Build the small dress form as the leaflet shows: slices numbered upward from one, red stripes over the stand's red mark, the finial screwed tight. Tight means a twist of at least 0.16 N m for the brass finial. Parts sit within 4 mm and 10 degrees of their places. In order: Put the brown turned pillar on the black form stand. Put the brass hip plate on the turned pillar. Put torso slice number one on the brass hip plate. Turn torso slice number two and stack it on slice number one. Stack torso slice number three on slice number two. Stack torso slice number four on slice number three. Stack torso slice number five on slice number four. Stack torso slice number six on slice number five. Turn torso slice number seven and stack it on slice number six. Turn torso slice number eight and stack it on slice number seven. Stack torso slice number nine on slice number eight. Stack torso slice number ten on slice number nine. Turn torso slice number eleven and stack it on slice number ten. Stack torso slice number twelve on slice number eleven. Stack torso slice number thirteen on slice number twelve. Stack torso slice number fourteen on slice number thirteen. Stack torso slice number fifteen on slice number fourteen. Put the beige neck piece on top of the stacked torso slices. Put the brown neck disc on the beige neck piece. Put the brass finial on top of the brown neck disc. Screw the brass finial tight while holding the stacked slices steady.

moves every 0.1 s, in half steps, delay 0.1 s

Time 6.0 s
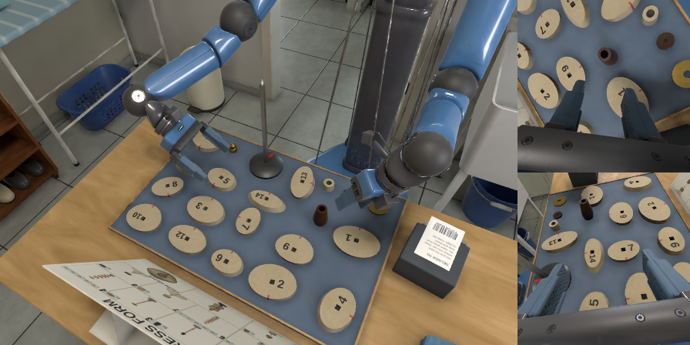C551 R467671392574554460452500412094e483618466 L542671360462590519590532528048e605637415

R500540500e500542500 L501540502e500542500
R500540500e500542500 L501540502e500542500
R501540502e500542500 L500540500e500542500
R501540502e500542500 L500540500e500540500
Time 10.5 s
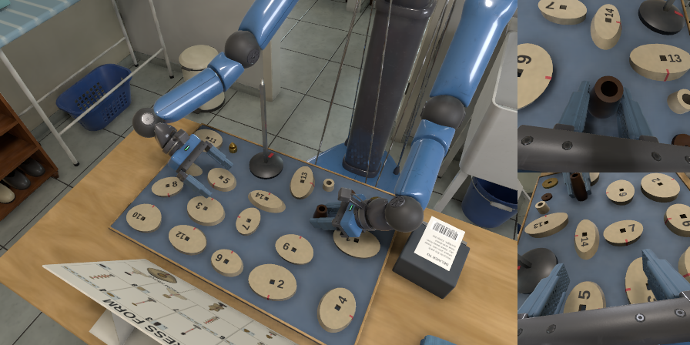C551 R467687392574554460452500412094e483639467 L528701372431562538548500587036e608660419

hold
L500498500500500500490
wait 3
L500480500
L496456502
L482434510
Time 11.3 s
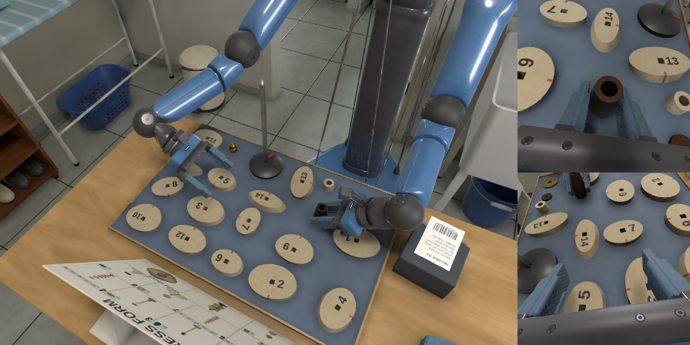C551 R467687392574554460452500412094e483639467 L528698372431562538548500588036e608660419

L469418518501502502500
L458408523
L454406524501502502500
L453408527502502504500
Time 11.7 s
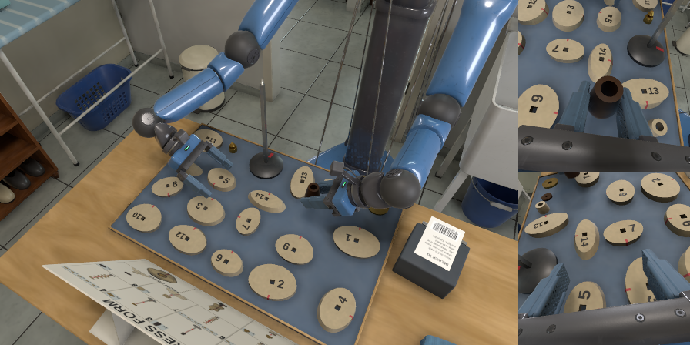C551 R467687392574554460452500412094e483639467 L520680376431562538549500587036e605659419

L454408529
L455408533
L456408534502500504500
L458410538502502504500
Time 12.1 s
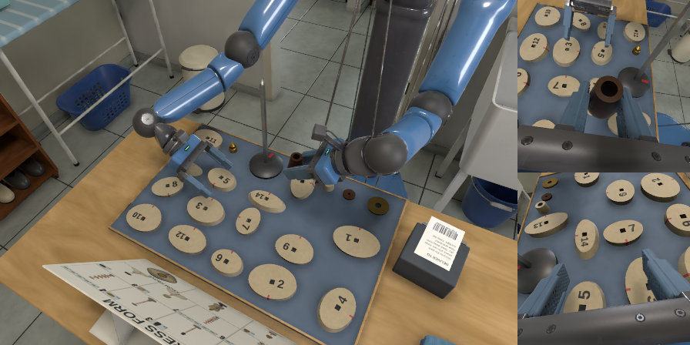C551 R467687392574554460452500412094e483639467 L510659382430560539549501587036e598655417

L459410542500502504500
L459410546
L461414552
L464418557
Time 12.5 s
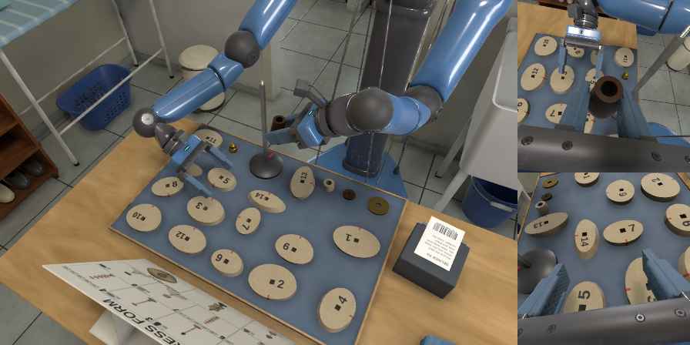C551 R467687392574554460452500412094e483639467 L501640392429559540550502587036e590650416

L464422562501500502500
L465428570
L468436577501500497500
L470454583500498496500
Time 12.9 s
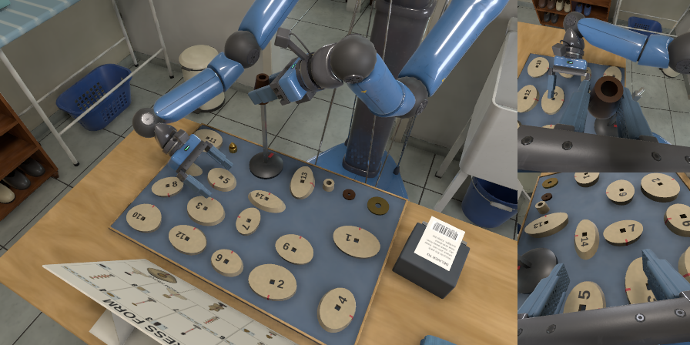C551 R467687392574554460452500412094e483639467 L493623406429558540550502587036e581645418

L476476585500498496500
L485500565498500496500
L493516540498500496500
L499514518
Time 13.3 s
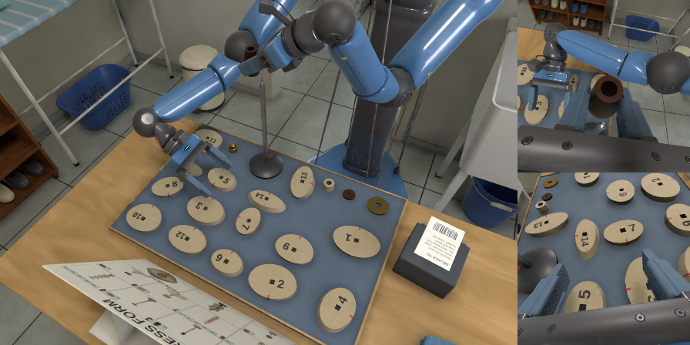C551 R467687393574554460452500412094e483639467 L489620422431561538549501587036e575644426

hold
hold
L500500500
L502500499
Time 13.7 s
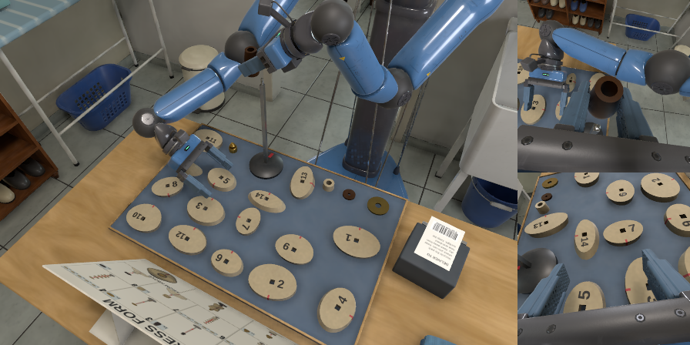C551 R467687392574554460452500412094e483639467 L489621423431561538549500587036e575645427

L511502495
L521504489
L524506485
L522508486
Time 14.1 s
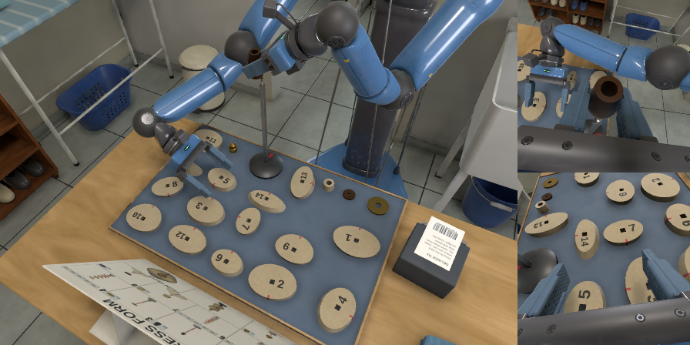C551 R467687392574554460452500412094e483639467 L491622422431561538549500587036e576646427

L514518492
L504526500
L501530502
L501536502
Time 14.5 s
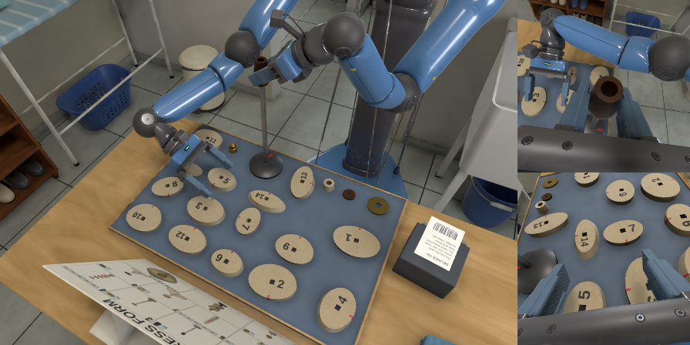C551 R467687392574554460452500412094e483639467 L494627420431561539549500587036e580649427

L500554500
L500572500
L502588499
L500600500
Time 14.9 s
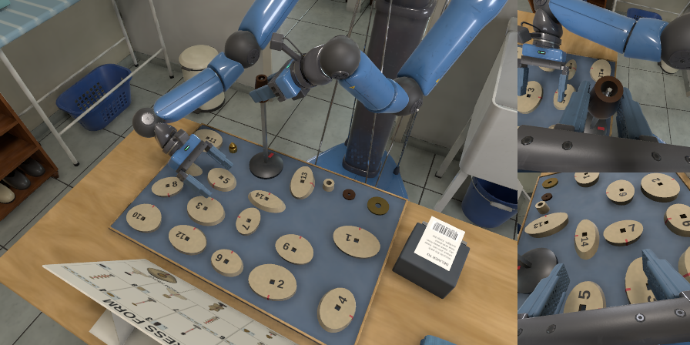C551 R467687392574554460452500412094e483639467 L494640420431561539549500587036e585654430

L500606500
L500606500
L502606499
L502606499
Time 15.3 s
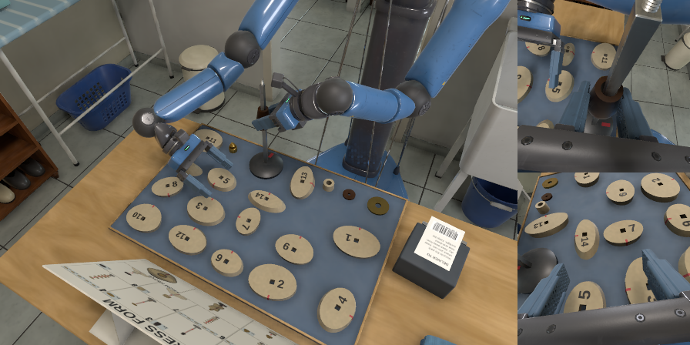C551 R467687392574554460452500412094e483639467 L494663420431561539549500587036e594661436

L500606500
L500602500
L500588500500498500500
L502572499
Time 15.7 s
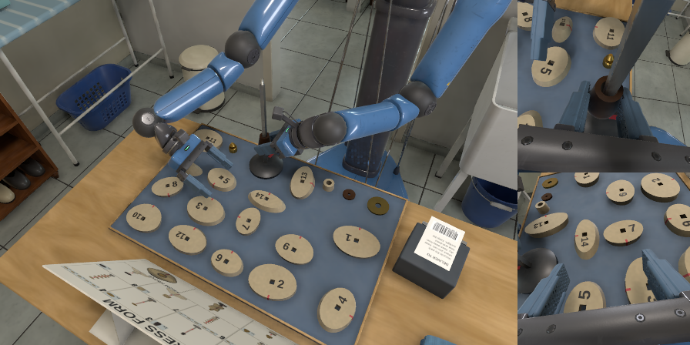C551 R467687392574554460452500412094e483639467 L494686420431561539549500587036e600665440

L503552501
L503532501499500498514
L501514502
L500502500
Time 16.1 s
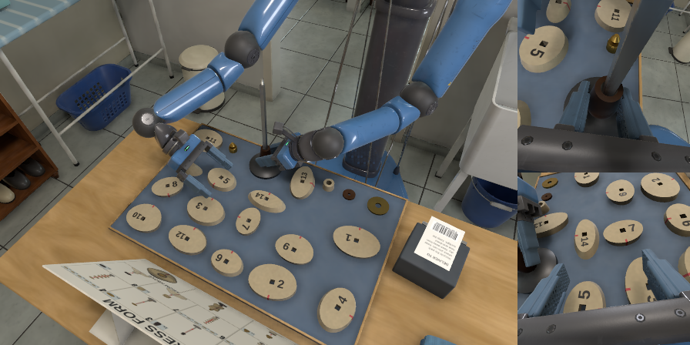C551 R467687392574554460452500412094e483639467 L494696420431562538549500587036e602666441

hold
hold
hold
hold
hold
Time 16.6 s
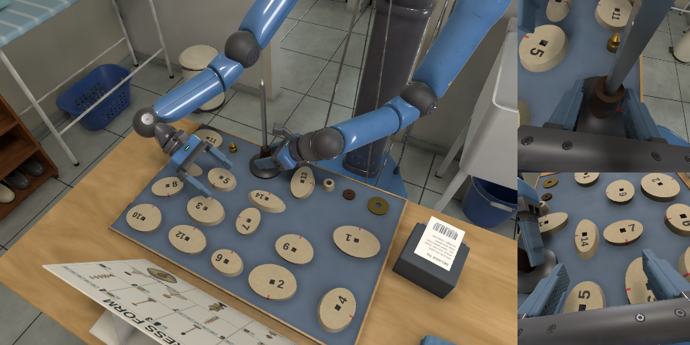C551 R467687392574554460452500412094e483639467 L494697420431562538549500587050e601666441

hold
L514486492
L531474482500500500516
L546468471500498500500
L558466462500496500500
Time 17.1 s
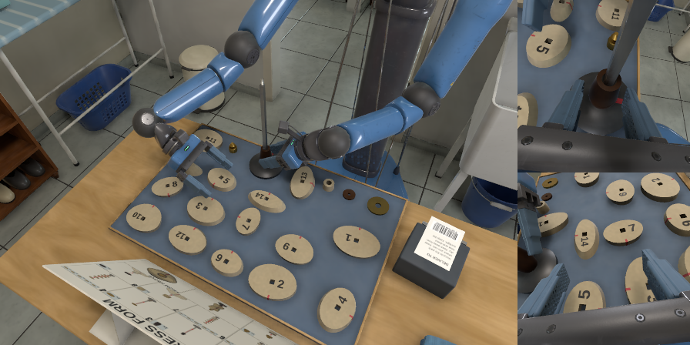C551 R467687392574554460452500412094e483639467 L499693417431562538548500588050e603667441

L567474449500492500500
L576484439500488500500
L581492436500484500500
L584496437500482500500
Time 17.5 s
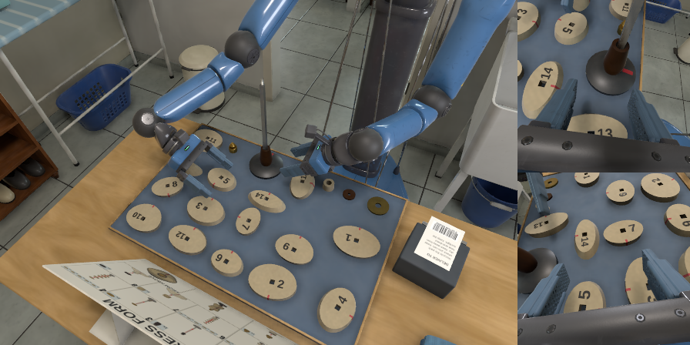C551 R467687392574554460452500412094e483639467 L514688406429562532541500591066e611669441

L587500438500480500500
L589502444500478500500
L591502449500478500500
L595502452500478500500
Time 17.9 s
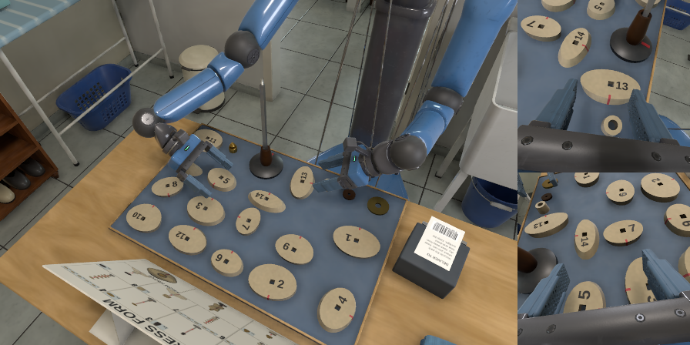C551 R467687392574554460452500412094e483639467 L533688393424562521527500596066e620671444

L596504456500478500500
L597504462500476500500
L598508470500476500500
L593512477499478498500
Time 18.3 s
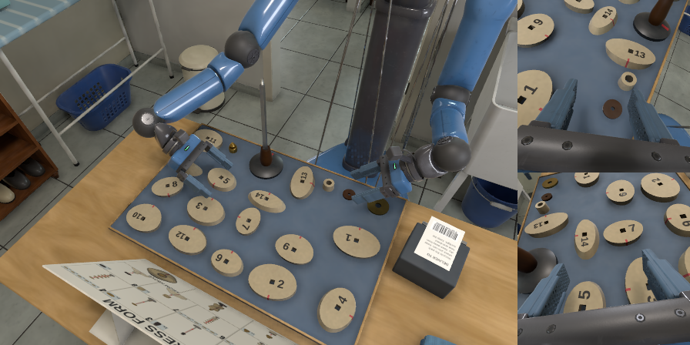C551 R467687392574554460452500412094e483639467 L555688384421561507510500600066e628673450

L568518486499482498500
L540522491500490500500
L517516495500496500500
hold
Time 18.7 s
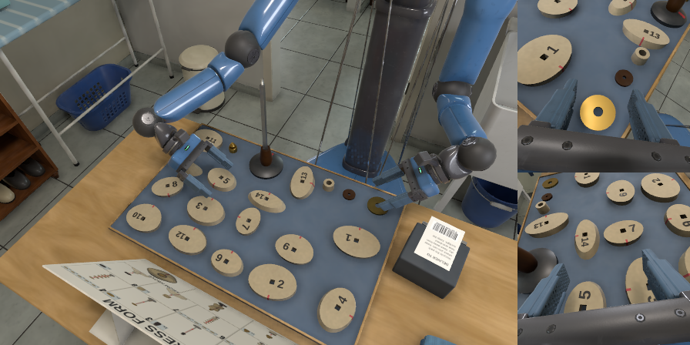C551 R467687393574554460452500412094e483639467 L567692381421561499499500600066e632674457

hold
hold
L501520502
L501540502
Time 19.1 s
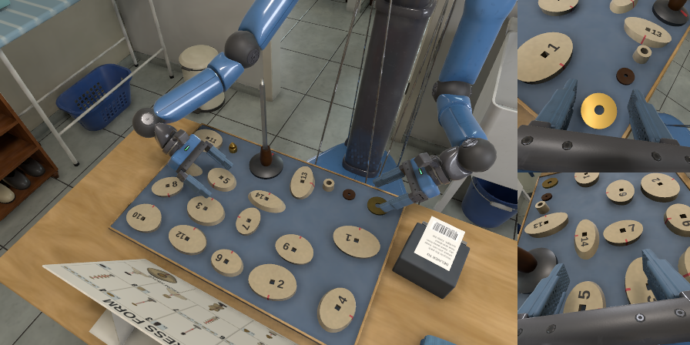C551 R467687392574554460452500412094e483639467 L568693381421562499499500600066e632674458

L500544500
L500536500
L500520500
L500506500
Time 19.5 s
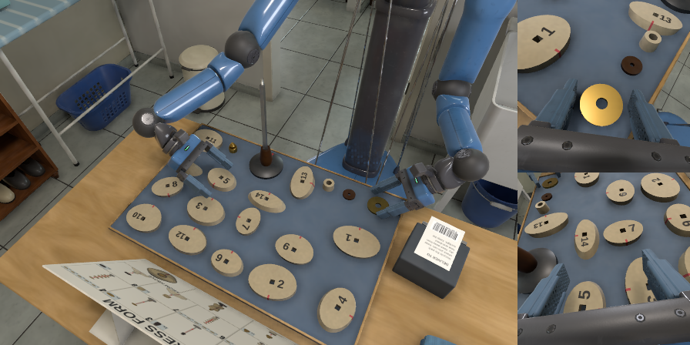C551 R467687392574554460452500412094e483639467 L568702381421562499499500600066e632674459

hold
L500500500500498500482
hold
hold
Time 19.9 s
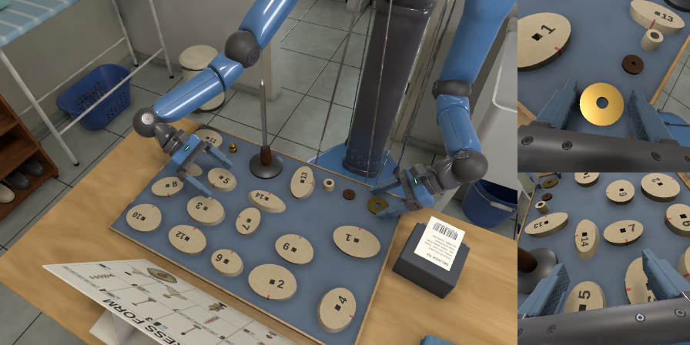C551 R467687392574554460452500412094e483639467 L567702381421562498498500600066e632674459

hold
hold
hold
L500498500500500500494
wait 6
L500480500
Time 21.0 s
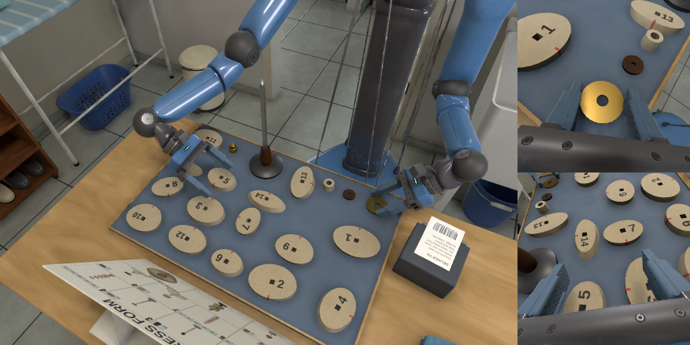C551 R467687392574554460452500412094e483639467 L567702381421562498498500600053e632674459

L496460502500502500500
L479442507500506500500
L459432511498508501500
L443426514496510500500
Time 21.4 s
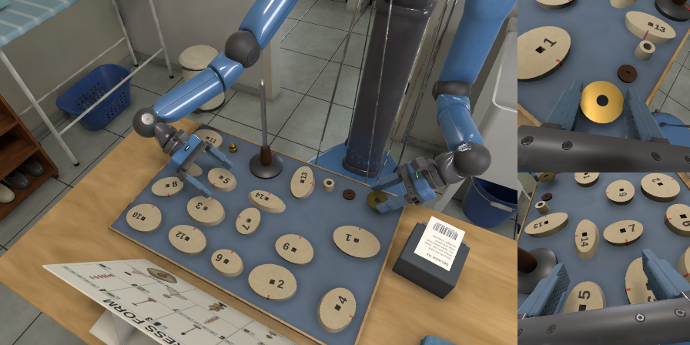C551 R467687392574554460452500412094e483639467 L566694381421562500500500600053e632674457

L435422515494512502500
L433420516494512502500
L434422518494510502500
L433422521494510502500
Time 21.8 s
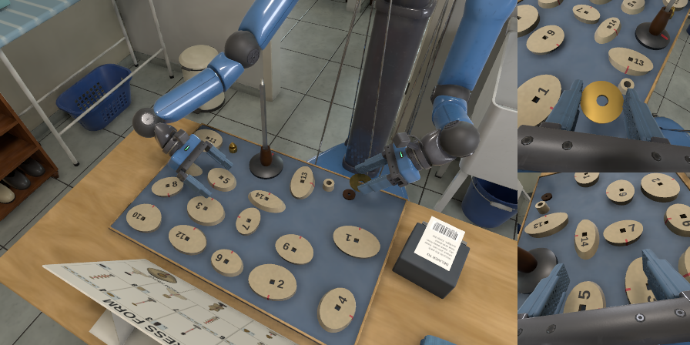C551 R467687392574554460452500412094e483639467 L552678385421562504508504600053e628673450

L434422524493510503500
L437422525495508504500
L438420527495506504500
L439422531495506504500
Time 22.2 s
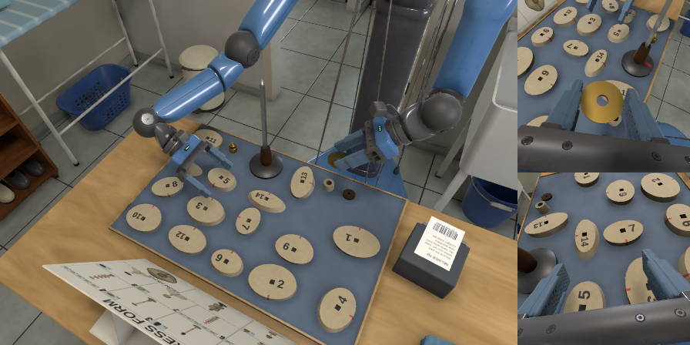C551 R467687392574554460452500412094e483639467 L537661389421560506514509599053e620671441

L438422533495506504500
L439424535
L441424539499504503500
L440426542502504504500
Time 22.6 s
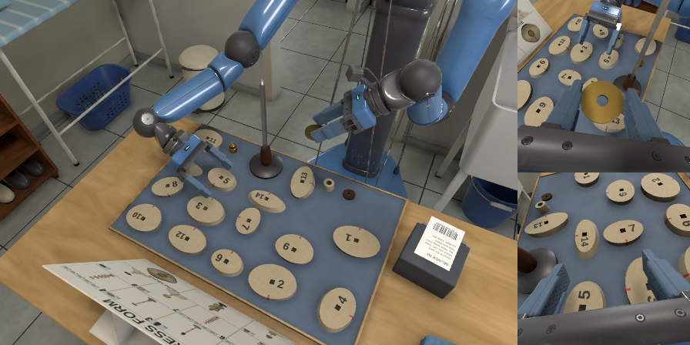C551 R467687392574554460452500412094e483639467 L524644397420559507518512598053e608666434

L438428544
L438432549504500500500
L437438551508498499500
L434452555511496495500
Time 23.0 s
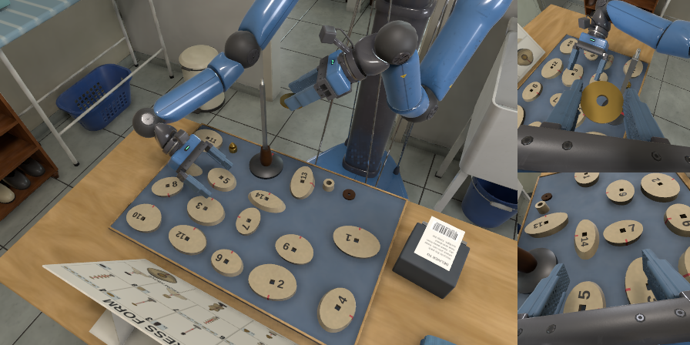C551 R467687392574554460452500412094e483639467 L510629406419558510519510598053e594659430

L436470554512496493500
L453492542510496493500
L474508525507496495500
L491510510
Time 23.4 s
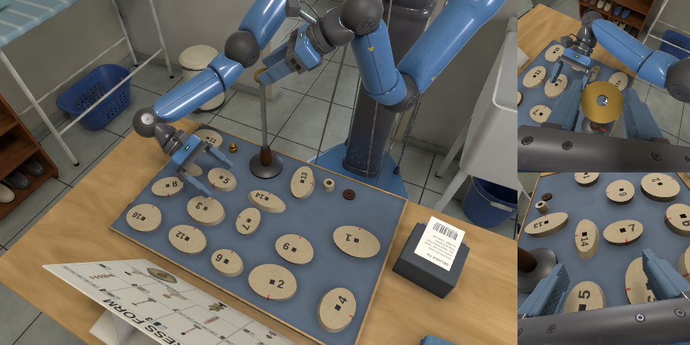C551 R467687392574554460452500412094e483639467 L497622417422561512516501599053e582652432

L499504503
hold
hold
L499504503
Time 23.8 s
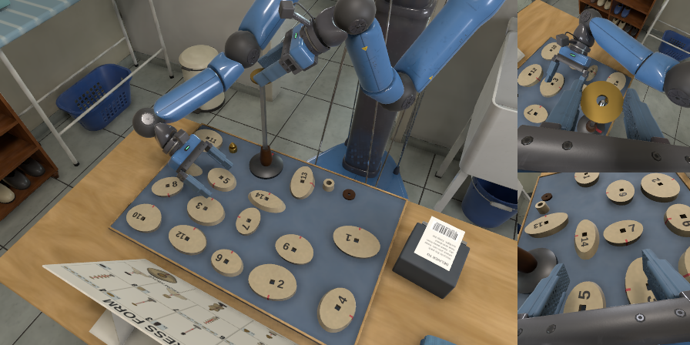C551 R467687392574554460452500412094e483639467 L495623419422562512515500599053e581653433

L497512503
L499520503
L501524502
L502528499
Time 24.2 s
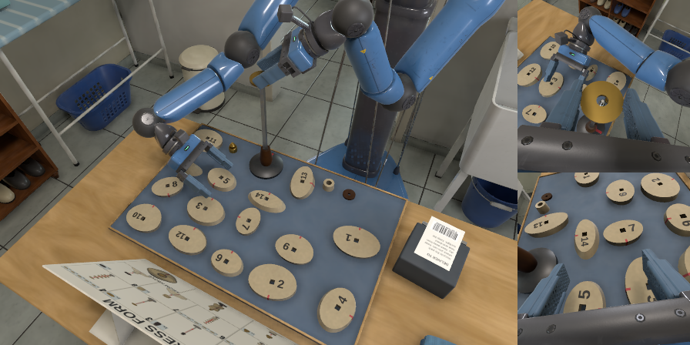C551 R467687392574554460452500412094e483639467 L495626419422562512516500599053e583654434

L502534499
L500552500
L501570502
L501586502
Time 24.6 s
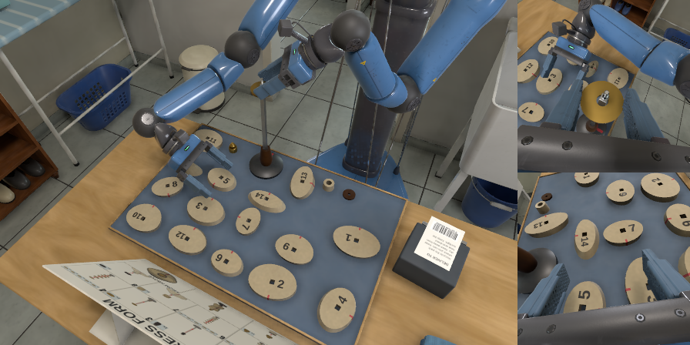C551 R467687392574554460452500412094e483639467 L495635419422562512516500599053e587658437

L502594499
L502598499
L502598499
L501600502
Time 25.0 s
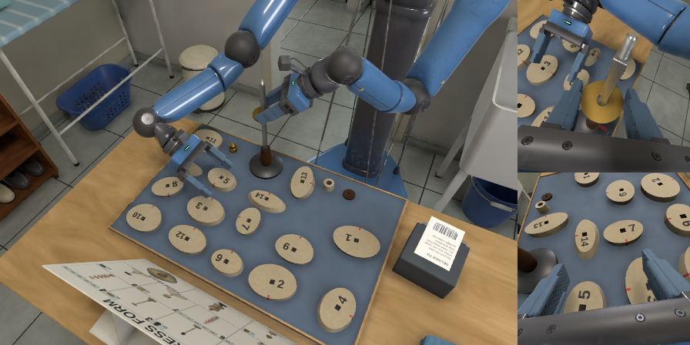C551 R467687392574554460452500412094e483639467 L495655419422562512516500599053e598665442

L501596502
L503582501
L502564499
L502544499
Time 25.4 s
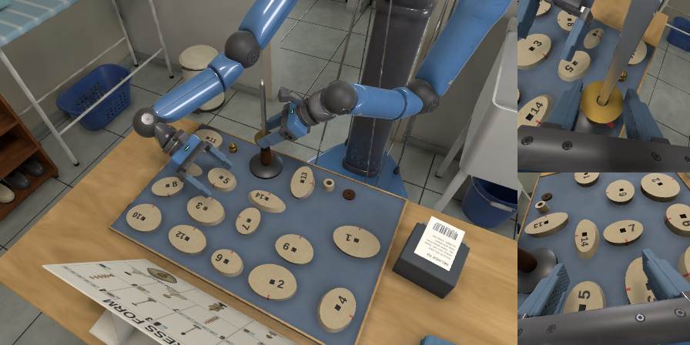C551 R467687392574554460452500412094e483639467 L495676419422562512516500599053e606669447

L503530501500500500515
L500514500
L500502500
hold
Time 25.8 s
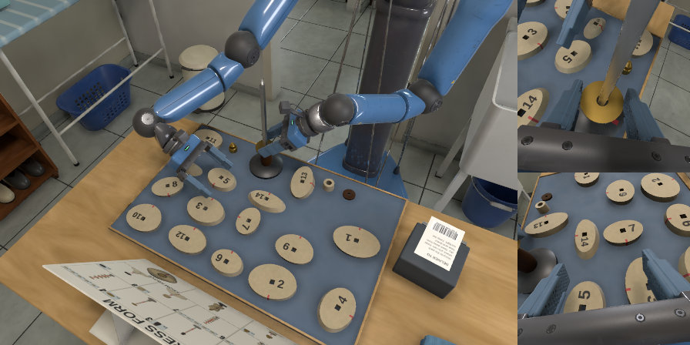C551 R467687392574554460452500412094e483639467 L495683419422562512516500599060e608670448

hold
hold
R493482488498500505497 L516486497
R485464471498500512500 L534472494
R486444452498498516500 L558460488
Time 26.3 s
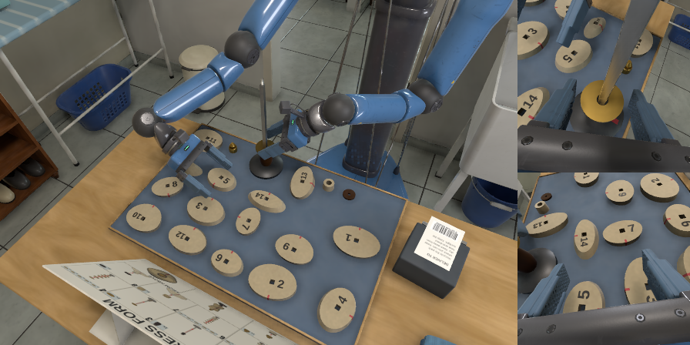C551 R466686391573555459452499412094e483638466 L496682419422561512516500599068e609670448

R490432437497496519500 L573452482503498501500
R499426426500496520500 L579448472503496503500
R510428424502496519500 L582450467503496503500
R522428425501494517500 L583452466503496503500
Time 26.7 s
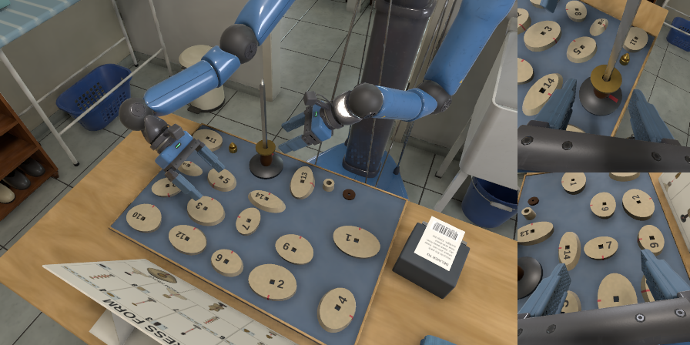C551 R464672378566564461455492411091e482628458 L511672414421560511514499599068e616672449

R532432427500494515500 L584454468502496506500
R542436427500494515500 L588456473501496506500
R550440430500494515500 L589456479500496504500
R560442432501496513500 L589458485500496504500
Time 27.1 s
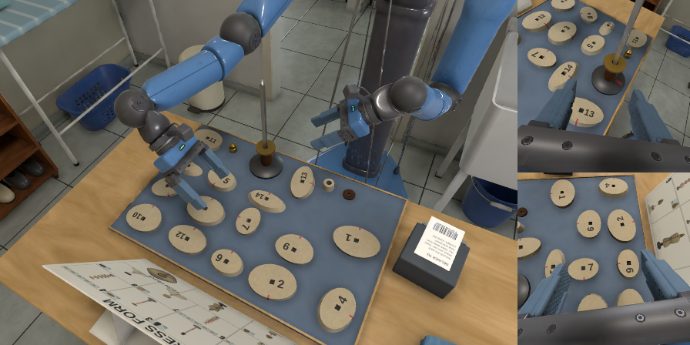C551 R471658362559572464460487409091e485615446 L529662408418557510511498599068e623673450

R569448437500496511500 L586460491499496503500
R575454441500494509500 L566470497499496503500
R581460445499494507500 L544480501498498501500
R587468449501494506500 L520490502498500501500
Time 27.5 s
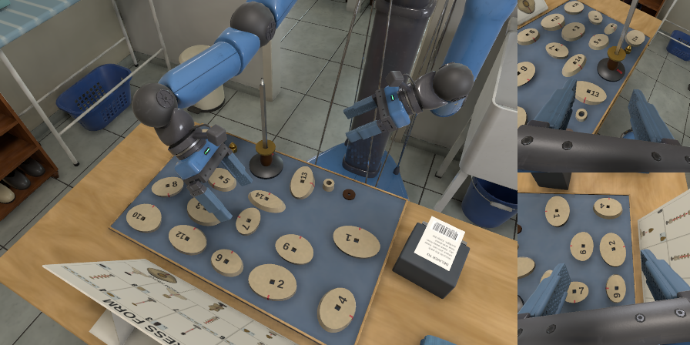C551 R486646348554577467465485408091e494604437 L547653405417555506507499600068e628673453

R592478451500494504500
R597486458499494503500
R600498465
R601512471499498498500
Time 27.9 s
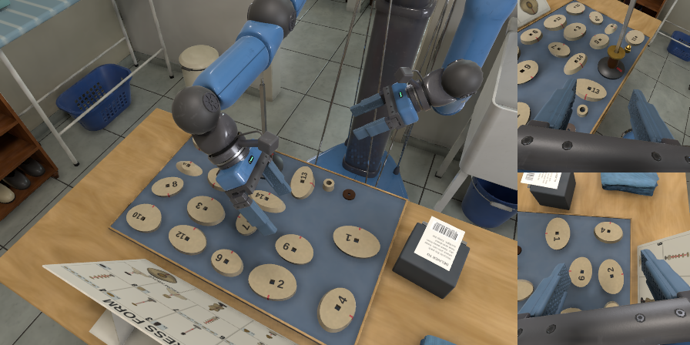C551 R506641337553579469470483406091e505597430 L550652405416554506507500600068e629673454

R602526478500496496500
R597542486500498491500
R590554496500500489500
R581570506501500487500
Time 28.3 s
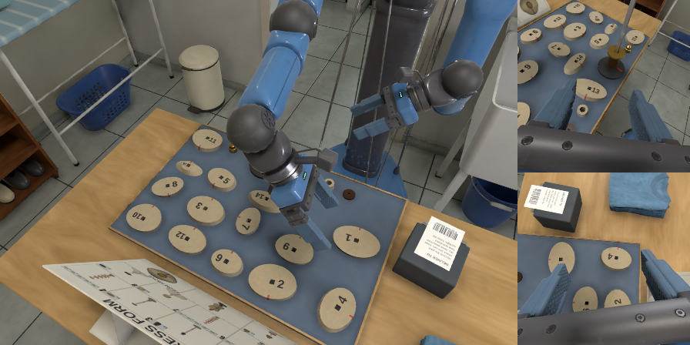C551 R528646332556577470471485405091e515602427 L550652405416554506507500600068e629673454

R572578515502502484500
R561584526503504481500
R550586535503504481500
R541588543503504481500
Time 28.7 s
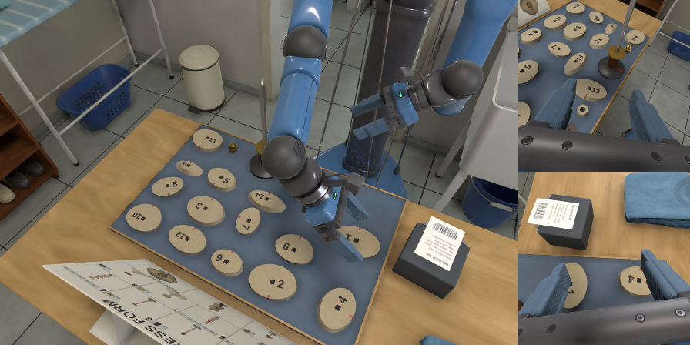C551 R544663335564571471468490406091e522619431 L550652405416554506507500600068e628673454

R533588551502506480500
R525584557502508480500
R517576558503508481500
R509560546501506487500
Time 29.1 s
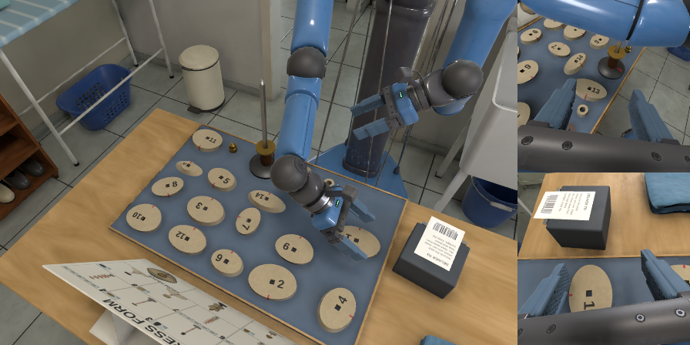C551 R552683346572562469463496407091e524639443 L550652405416554506507500600068e628673454

R505542531500504491500
R502522514
R500506504499500498500 L502500499
hold
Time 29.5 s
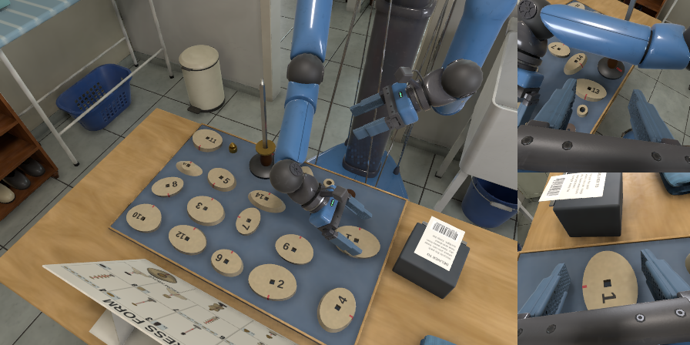C551 R553692353576556467460500408091e525647450 L550652405416554506507500600068e628673454

hold
hold
hold
R500520500
R499540498
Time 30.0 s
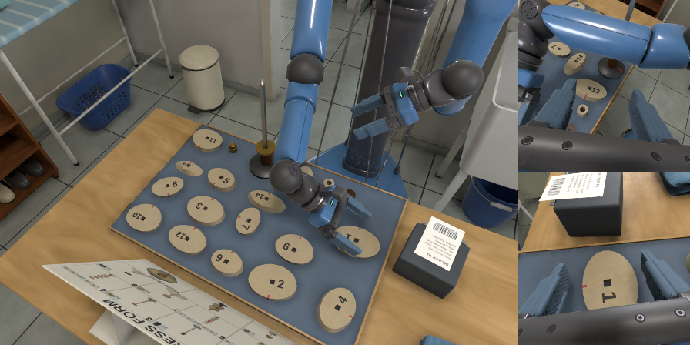C551 R553693353576556467460500408091e525647450 L550652405416554506507500600068e629673454

R499544498
R498536501
R498520501
hold
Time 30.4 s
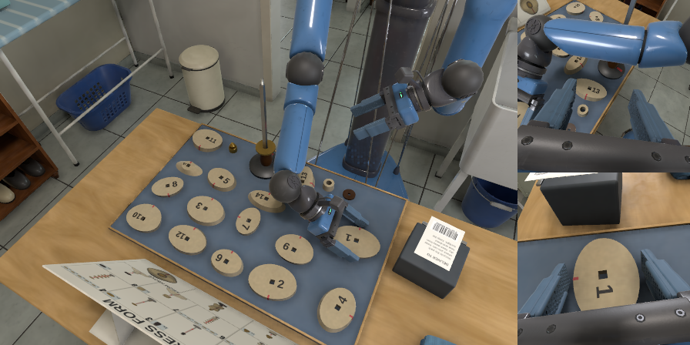C551 R553702353576556467460500408091e524644447 L550652405416554506507500600068e629673454

hold
R500498500500500500482
hold
R500500500
hold
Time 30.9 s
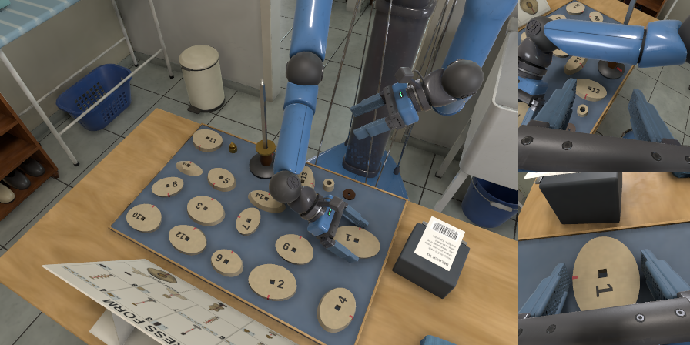C551 R553702353576556467460500408089e524644447 L550652405416554506507500600068e629673454

hold
hold
R500500500500500500492
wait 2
R501482502
R500466504
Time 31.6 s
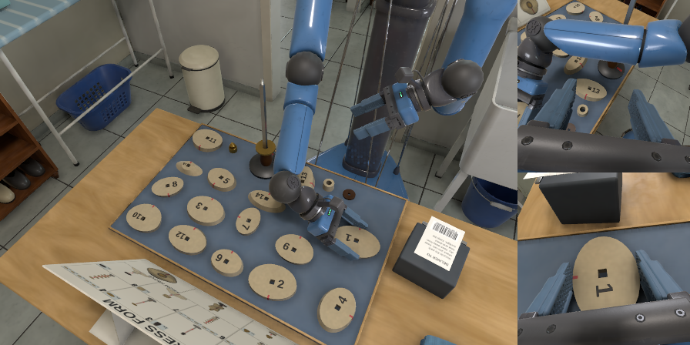C551 R553702353576556467460500408080e524644447 L550652405416554506507500600068e629673454

R496462517503500503500
R492460532504502505500
R493440538501500506500
R497418538496498506500
